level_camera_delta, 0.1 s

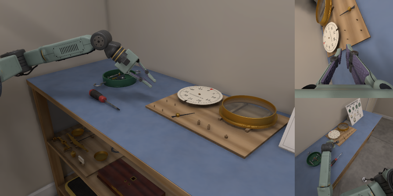R 1 359 920, 74 66 -13, -67 70 -23, 12. Base. Camera 444, -1 42 91, 100 3 0

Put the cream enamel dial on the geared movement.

R548503488525503490500 B500500500
